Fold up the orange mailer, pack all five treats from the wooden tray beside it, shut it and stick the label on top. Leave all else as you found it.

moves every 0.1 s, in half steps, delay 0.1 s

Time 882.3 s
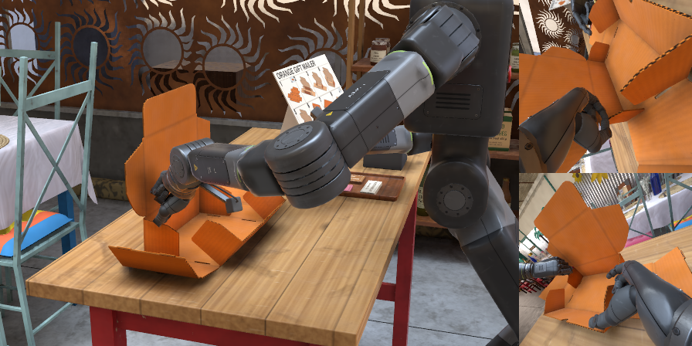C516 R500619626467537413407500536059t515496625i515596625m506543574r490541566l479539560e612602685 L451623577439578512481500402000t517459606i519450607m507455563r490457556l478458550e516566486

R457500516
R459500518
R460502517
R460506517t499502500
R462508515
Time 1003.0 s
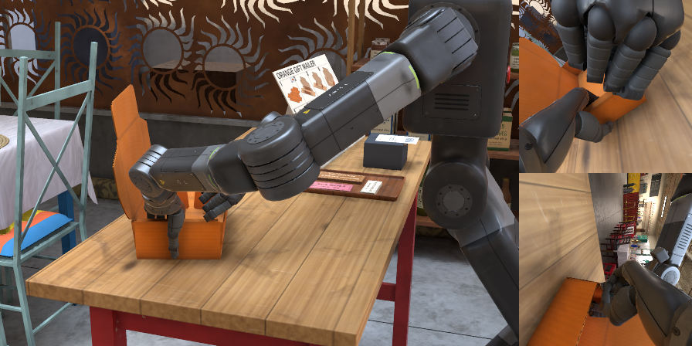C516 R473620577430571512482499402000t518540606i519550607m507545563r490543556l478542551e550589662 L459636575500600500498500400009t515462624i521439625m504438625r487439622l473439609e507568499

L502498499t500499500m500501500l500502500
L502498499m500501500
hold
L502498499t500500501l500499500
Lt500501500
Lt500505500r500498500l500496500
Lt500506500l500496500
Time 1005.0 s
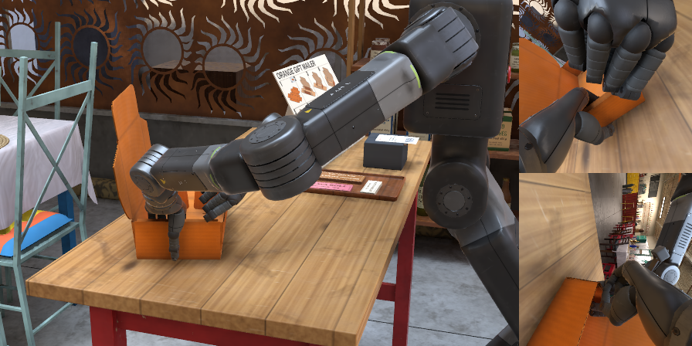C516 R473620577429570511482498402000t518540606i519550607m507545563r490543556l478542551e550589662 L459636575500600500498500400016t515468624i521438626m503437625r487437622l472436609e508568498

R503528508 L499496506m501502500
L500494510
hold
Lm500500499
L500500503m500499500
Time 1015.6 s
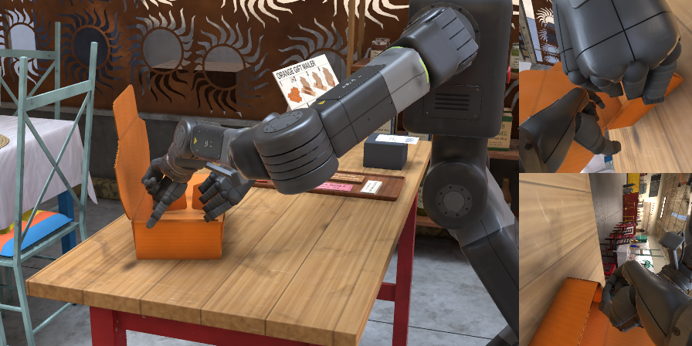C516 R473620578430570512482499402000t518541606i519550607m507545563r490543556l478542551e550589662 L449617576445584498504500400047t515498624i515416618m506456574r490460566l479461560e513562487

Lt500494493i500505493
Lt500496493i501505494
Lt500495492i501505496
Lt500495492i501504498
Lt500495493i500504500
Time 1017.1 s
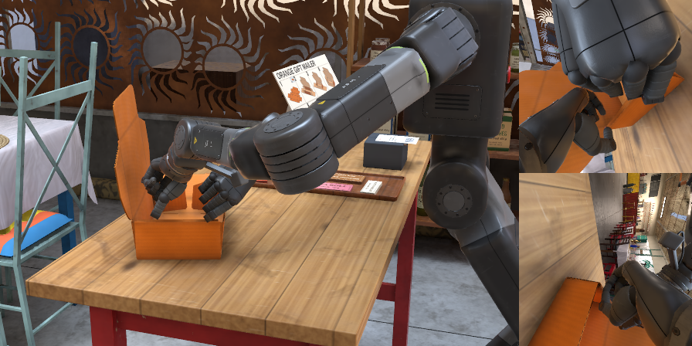C516 R473620578430570512482499402000t518541606i519550607m507545563r490543556l478542551e550589662 L449617576445584498504500400013t517475607i518438608m506456574r490460566l479461560e513562487

Lt500495500i500505500
Lt500495500i500505500
Lt500496500i500505500
Lt501496500i501505500
Lt501496499i501504499
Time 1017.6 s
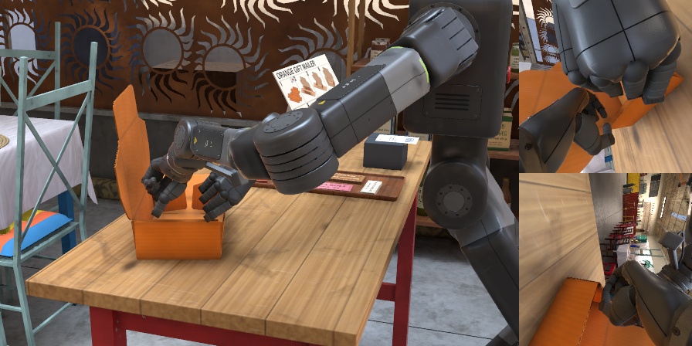C516 R473620578430570512482499402000t518541606i519550607m507545563r490543556l478542551e550589662 L449617576445584498504500400002t517468607i519445608m506457574r490460566l479461560e513562487

Lt500496499
Lt500496500
Lt500496500i500501500
Lt500496500
Lt500495500
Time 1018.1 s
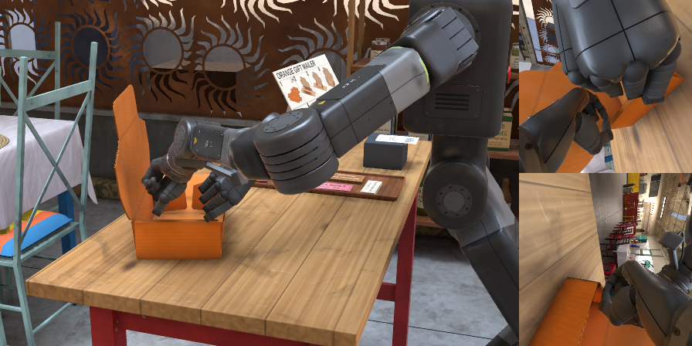C516 R473620578430570512482499402000t518541606i519550607m507545563r490543556l478542551e550589662 L449617576445584498504500400000t518462607i520448608m506457574r490460566l479461560e513562487

Lt500495500
Lt500498498i500503498
Lt501492494i501509494m500500498r500500498l500500498
Lt502486490i503515490m500500497r500500497l500500497
Lt503482488i503516488m500500497l501500497
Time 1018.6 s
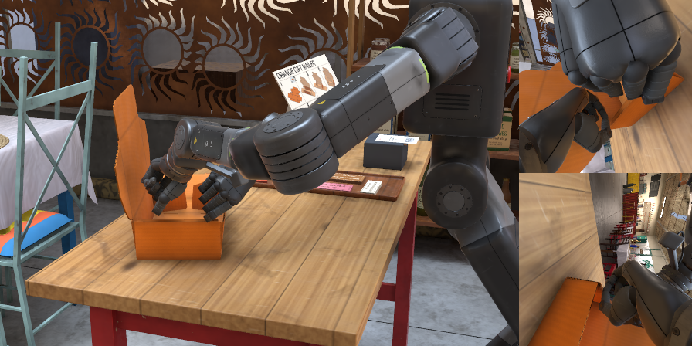C516 R473620578430570512482499402000t518541606i519550607m507545563r490543556l478542551e550589662 L449617576445584498504500400000t518459606i521450607m506456573r490460565l479461558e513562487

Lt503483489m500500497r500500497l501499497
L500502500m500500497r500500497
L499510498m500500497l500500498
L498518497m500500497r500500497l500500498
L499518498m500500497l500500498
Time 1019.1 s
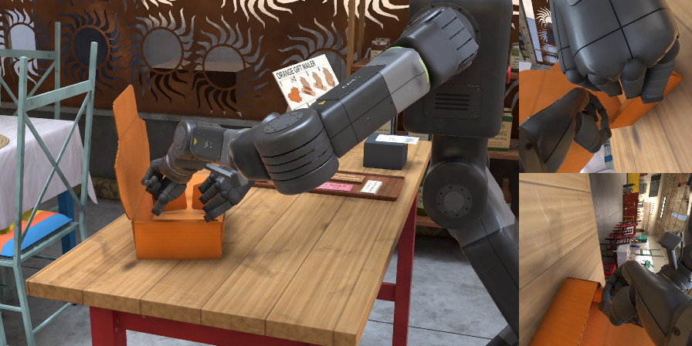C516 R473620578430570512482499402000t518541606i519550607m507545563r490543556l478542551e550589662 L449619575445584498504500400000t516459606i520450607m506456568r491460561l479460555e513562487

L501516502m500500497r500499497l500499498
L502514503m500500497l500499498
R502512503 L501512502r499499498
R501506502502498499500 L501512502m500499498r499499499l500499499
R503500500 Lr499499499l500499499
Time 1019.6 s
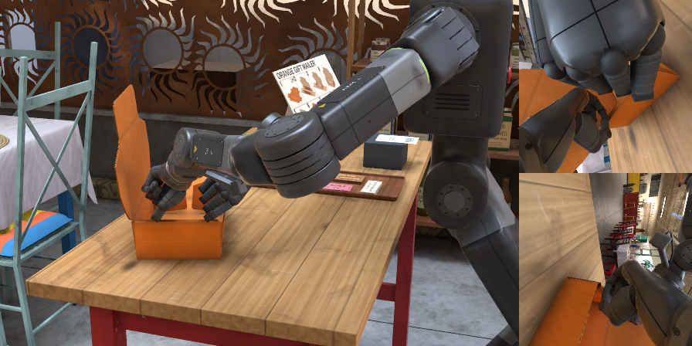C516 R474620578430570512482499402000t518540606i519550607m507545563r490543556l478542551e550589662 L449621575445583498504500400000t516459606i520450607m506456564r490459557l478459552e513563488

R503494500 Lr500499499
R500490500 Lr500499499
R498490501
hold
Lr500499500
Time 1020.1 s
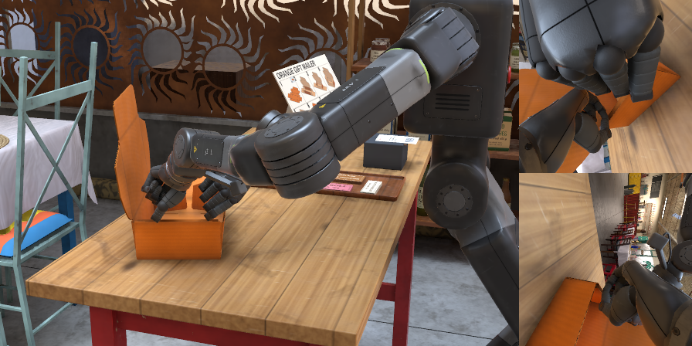C516 R474619577430571512483500401000t518541606i519550607m507545563r490543556l478542551e549588662 L449621575445583498504500400000t516459606i520450607m506455563r490457556l478458551e513563488

R500498503
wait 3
R497498502
hold
hold
R501500502
hold
hold
R507486517t502512496i502489496m500500502r500500501l500500501
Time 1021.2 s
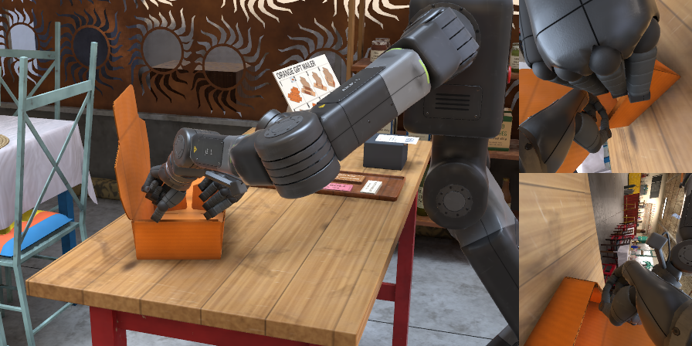C516 R474619577430571512483500401000t518541606i519550607m507545563r490543556l478542551e549588663 L449621575445583498504500400000t516459606i520450607m506455563r490457556l478458551e513563488

R516468535499500498500t501494511i498511513r501497503l501498503
R518458549496504495500t498468518i495534518m500499506r501497506l501497505
R516462550495506489500t495463515i496542514m499499509r500499505l500499504 L501512502
R511474546490510483500t499469507i498531505m500499508r500500504l500499503
R503482542485514476500t499484501i500514500m500500505
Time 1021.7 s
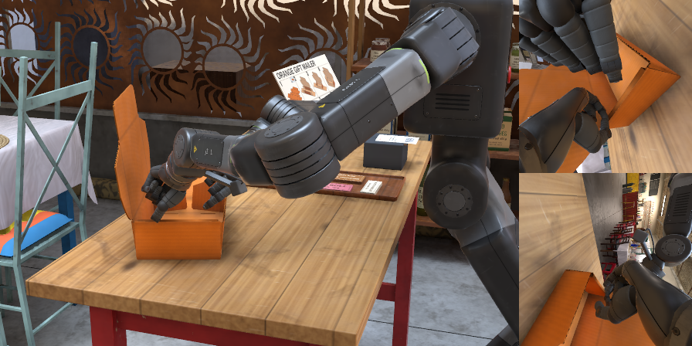C516 R477612586434574512480498402040t515510624i515586626m506544571r490540562l478539556e551586672 L449621575445583498504500400000t516459606i520450607m506455563r490457556l478458551e513563488

R499488540483518470500r500500502l501500502
R497490540482520469500m500500501r500500502l501500502
R495492538482520469500r500500502
R497492540482520469500r500500502l500500502
R497492540482520469500
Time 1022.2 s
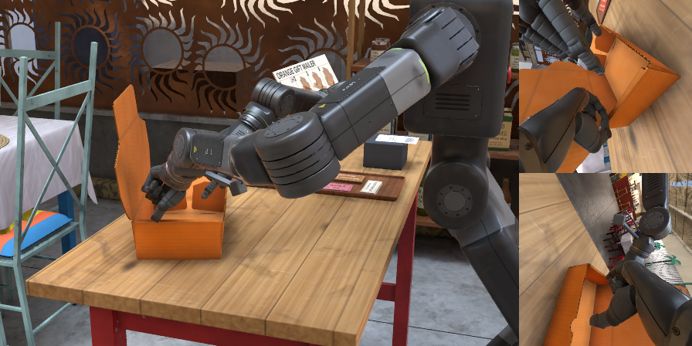C516 R478610595456589508464490407055t515499625i515594626m506544574r490540565l479539559e551584676 L449621575445583498504500400000t516459606i520450607m506455563r490457556l478458551e513563488

R497492540482520469500
R497494540482518469500
R497492540482518469500
R495494541482520469500
R497494540482520469500
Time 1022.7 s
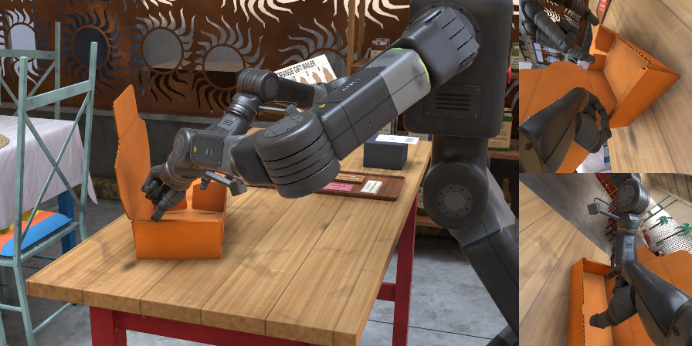C516 R479608604482598498446489416055t515499625i515594626m506544574r490540566l479539560e552582680 L449621575445583498504500400000t516459606i520450607m506455563r490457556l478458551e513563488

R497494540480520470500e503490515
R498494541480520470500
R496494542482520469500
R495496541482518469500
R494496539480520470500
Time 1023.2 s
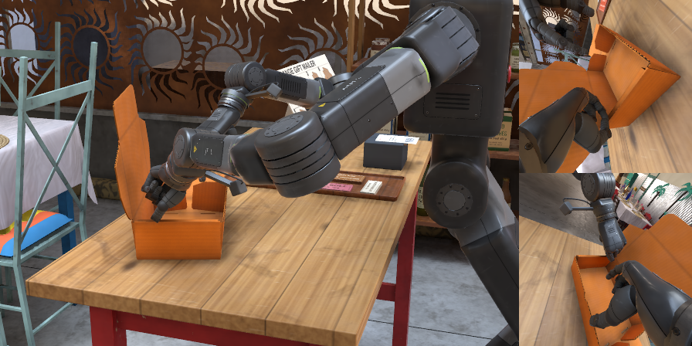C516 R479607613507598483430493428055t515499625i515594626m506544574r490540566l479539560e553580683 L449621575445583498504500400000t516459606i520450607m506455563r490457556l478458551e513563488

R494500539477520472500
R493502537477520475500
R490502537476522478500
R486504535473522480500
R485508533471524484500
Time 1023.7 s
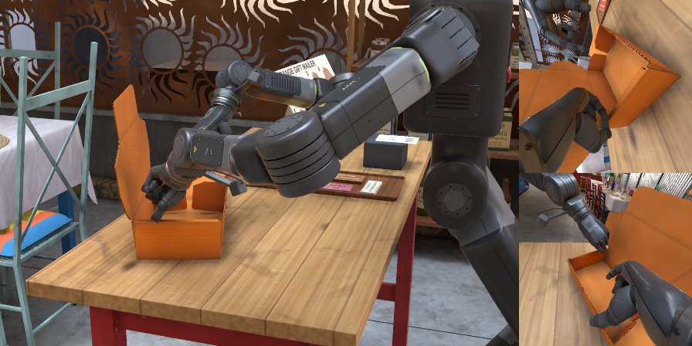C516 R477607621523590462418497443055t515499625i515594626m506544574r490540566l479539560e555582684 L449621575445584498504500400000t516459606i520450607m506455563r490457556l478458551e513563488

R484510532469524485500
R482510530471524487500
R482510530469524485500
R483510527471524487500
R484512529471524487500
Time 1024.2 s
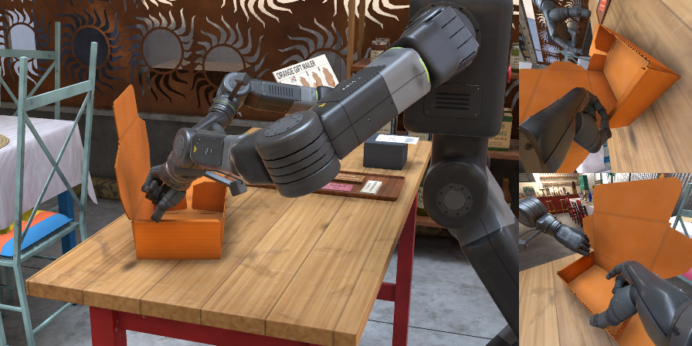C516 R473609628523573436408496462055t515499625i515594626m506544574r490540566l479539560e560586684 L449621575445584498504500400000t516459606i520450607m506455563r490457556l478458551e513563488

R483512527471524487500
R481512529468524486500
R482514526467522489500
R480516524466520490500
R479520522465518493500
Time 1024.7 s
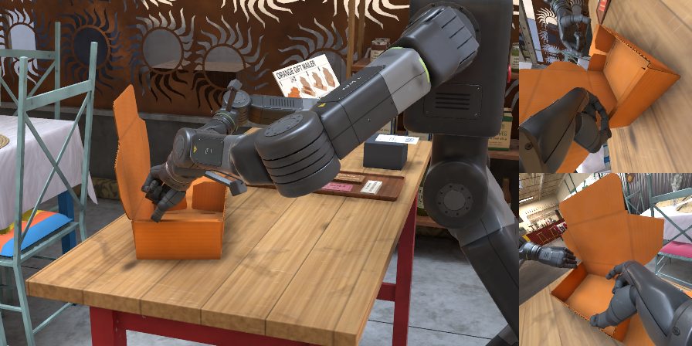C516 R469611633515551415402498482055t515499625i515594626m506544574r490540566l479539560e562590680 L449621575445584498504500400000t516459606i520450607m506455563r490457556l478458551e513563488

R478520521464516494500
R478522521462516495500
R477522519460516497500
R476522518463514497500
R482516513473510497500
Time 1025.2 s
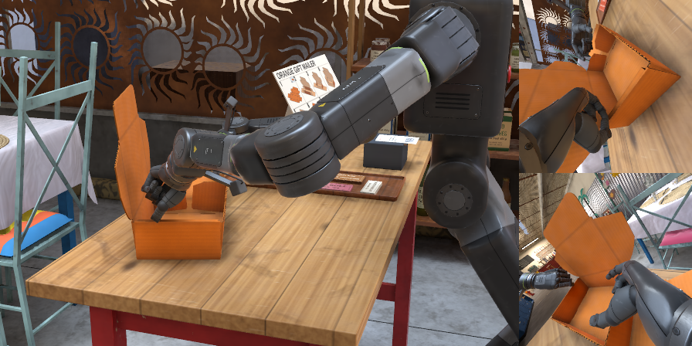C516 R463615638504521402400499496055t515499625i515594626m506544574r490540566l479539560e558592672 L449621575445584498504500400000t516459606i520450607m506455563r490457556l478458551e513563488

R492506506486506498500
hold
R501500502
hold
hold
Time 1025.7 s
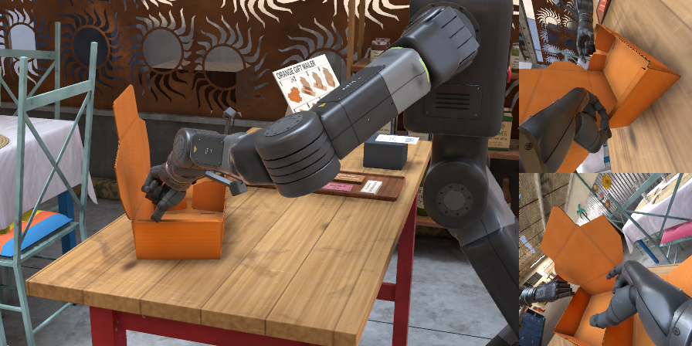C516 R461616639500512401400500500055t515499625i515594626m506544574r490540566l479539560e557592670 L449621575445584498504500400000t516459606i520450607m506455563r490457556l478458551e513563488

R497512502
R494524505
R494526505
R497522502
R498518501
R501516502
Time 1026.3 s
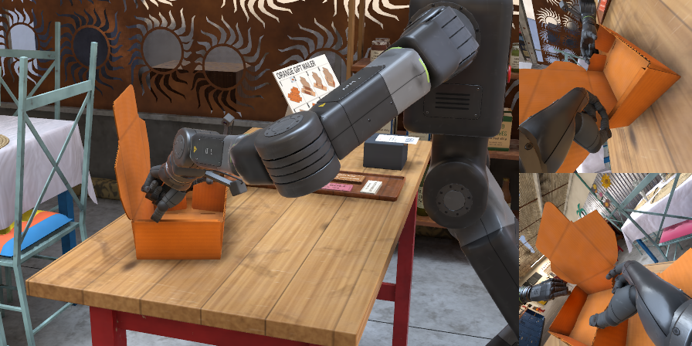C516 R460621639500511401400500500055t518499625i516594626m506544574r490540566l479539560e552588668 L449621575445584498504500400000t516459606i520450607m506455563r490457556l478458551e513563488

Ri499499500
Rt496505500i499495500m500500499r500500499l500500499
Rt496510501i499490501m500500497r500500497l501500497
R503510500t496510501
Rt495506500i498495500m500500497r500500497l501501497
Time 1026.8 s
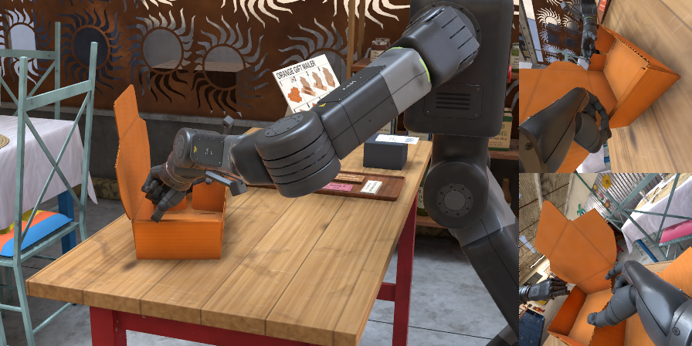C516 R460622639500511401400499500049t520503625i517589626m507544572r490540564l479539558e551587668 L449621575445583498504500400000t516459606i520450607m506455563r490457556l478458551e513563488

Rt495502500i498500500m500500497r500500497l500500497
Rt495499500i498502500m500500497l500500498
Rt495503500i498496500m500500497r500501498l500501498
Rt495505500m500500497r500501498
Ri498494500
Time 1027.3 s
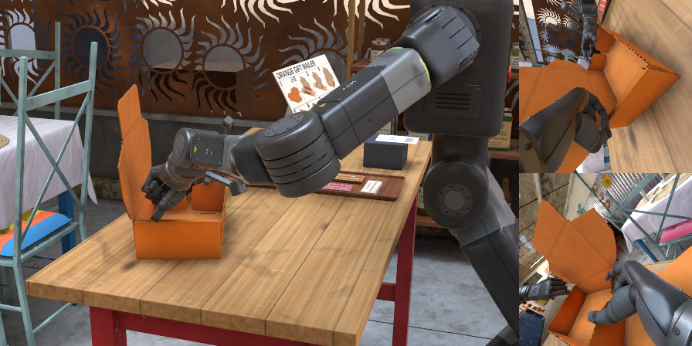C516 R460622639500512401400499500047t520504625i517588626m507544567r490541560l479540554e551588668 L449621575445583498504500400000t516459606i520450607m506455563r490457556l478458551e513563488

Rm500501498r499501498l500501499
Rl500501499
hold
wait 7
L500516500
L500518500
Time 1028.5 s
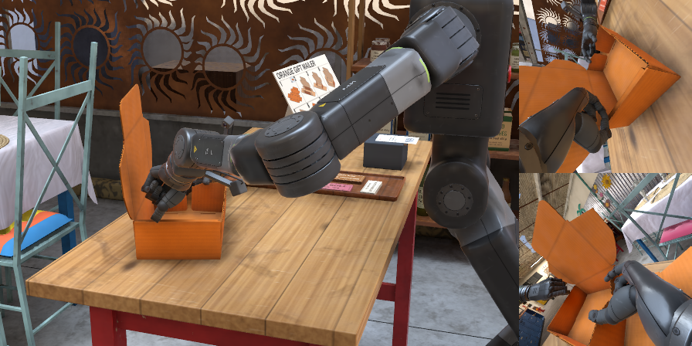C516 R460622639500512401400499500045t520506625i517587626m507545565r490542558l478542553e551588668 L449621575445583498504500400000t516459605i520450607m506455563r490457556l478458551e513563488

L498522501
L498524501
Rt496504499i499496499m500500499r500501499l500500499 L498526501
hold
hold
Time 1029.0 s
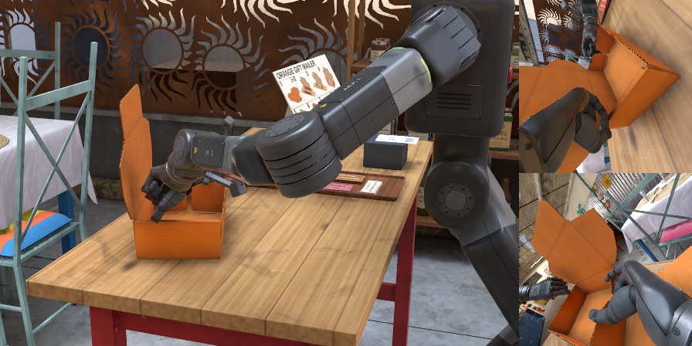C516 R460622639500512401400499500042t520508625i517585626m507545564r490543557l478542552e551587668 L449621576445583499504501400000t517460605i520450606m506455563r490457556l478458551e513563488

hold
Rt496503500i499497499
hold
hold
hold
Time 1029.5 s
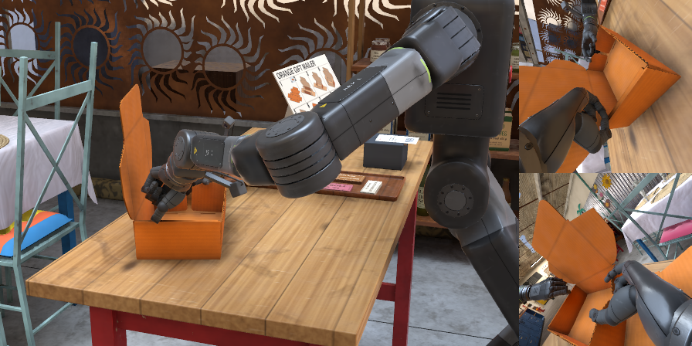C516 R460622639500512401400499499041t520508624i517584625m507545564r490543557l478542552e551588668 L449621576445583499504501400000t517460605i520450606m506455563r490457556l478458551e513563488

L500514500
L502506499
L503498498
L504492499
hold
hold
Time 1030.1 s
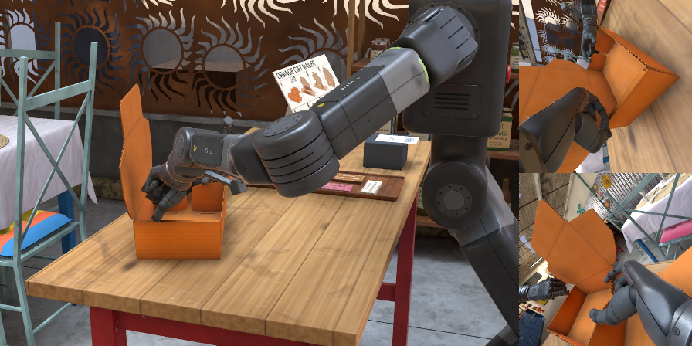C516 R459622639500512401400499500040t520508624i517582625m507545564r490543557l478542552e551588668 L449620575445584498504500400000t516459606i520450607m506455563r490457556l478458551e513563487

hold
R504508502
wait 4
L503496500
hold
hold
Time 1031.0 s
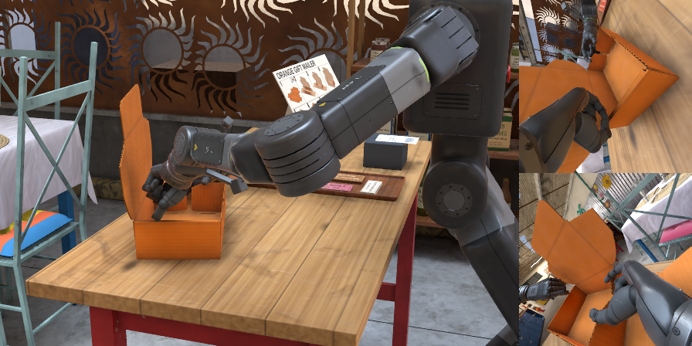C516 R459622639500512401400499500040t520508625i517582625m507545564r490543557l478542552e551587668 L449620575445584498504500400000t516459606i520450607m506455563r490457556l478458551e513562487

hold
Ri498499499 L500504503
R504504502t495500500i498502500m500499502r500499502l501500501 L501508504
R504486505502500499500t495495500i498508501m500499507r500500504l501498505 L501512504
R504466509503498500500t495491500i498511501m500499509r500499504l501497505 L498512501
R506458515510494503500t497491500i499510501r500499503l500498505 L497512500
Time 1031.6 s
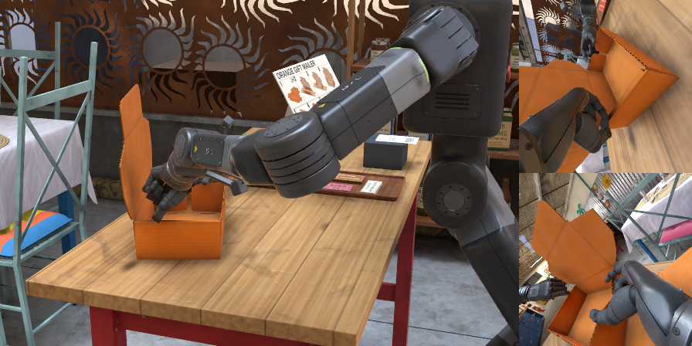C516 R460620639500512401400500500045t516506625i516588625m507543569r490542560l479540555e554589669 L449621576445584498504500400000t516459606i520450607m506455563r490457556l478458551e513563488

R507460520518490504500t499495500i500505500m500500504r500500502l500500504
R507472527527484507500i500501500r500500502l500500502 L499512498
R508478529531480509500r500500502l500500501
R508482531534480510500r500500502
R510482530536480509500r500500502
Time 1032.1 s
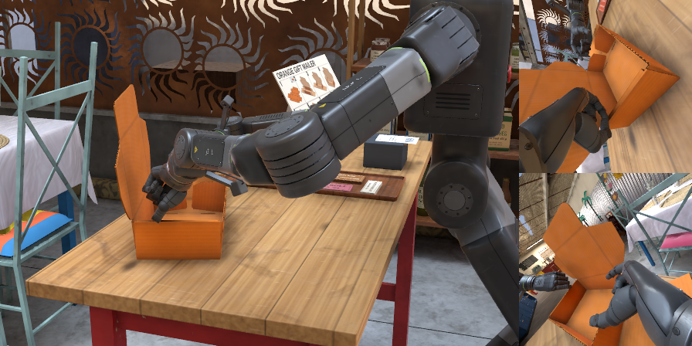C516 R462614645511532406401495487055t515499625i515594626m507543574r490541564l478539559e553585677 L449621576445584498504500400000t516459605i520450607m506455563r490457556l478458551e513563488

R508482529535480511500r500499501
R508482529534478513500r500499501
R508484529532478514500
R507484530532478514500e490466527
R506486528530478518500e489468523
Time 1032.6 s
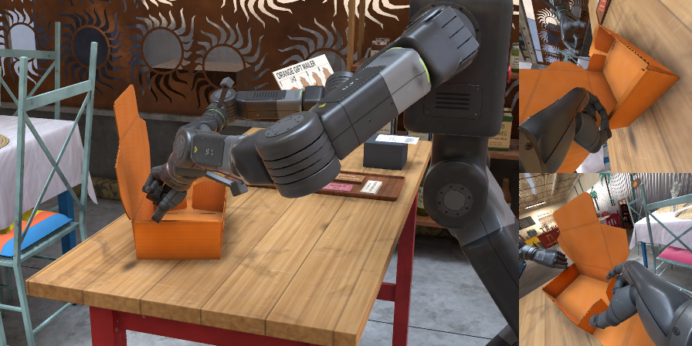C516 R465611653521559422405492468055t515499625i515594626m507543574r490540566l478539559e551578683 L449621576445584498504500400000t516459605i520450607m506455563r490457556l478458551e513563488

R504488529528478522500
R503490528524478522500
R503492528523476525500
R503492528523476525500
R503492528523476525500
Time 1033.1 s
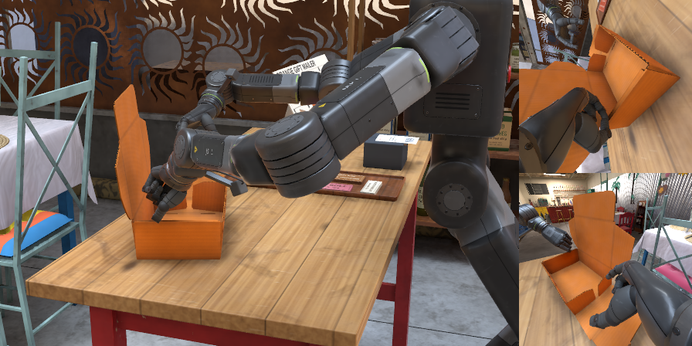C516 R466609660521579442416484448055t515499625i515594626m507543574r490540566l478539559e549572686 L449621576445584498504500400000t516459605i520450607m506455563r490457556l478458551e513563488

R503492528520476525500
R503492528522474526500
R503494528522476526500
R503492528523476525500
R504492529522476526500
